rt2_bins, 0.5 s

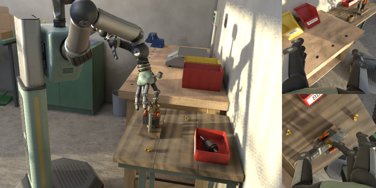R 298 -565 138, 10 -38 -92, -96 -29 2, 15, tips 0 -18 144, 23 78 145, 0 15 146, -23 78 145. L 494 78 205, 29 -83 -48, -95 -19 -25, 126, tips 0 76 145, 23 -74 147, 0 -74 147, -23 -74 147. Camera -352 -1507 621, 49 79 -36, 86 -51 5

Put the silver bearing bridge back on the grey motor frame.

0 128 128 138 128 128 128 218 128 114 133 128 128 128 128 148 136 128 128 128 128 128 128 128 128 128 0 128 128 128 128 128 128 128 128 128 128 128 128
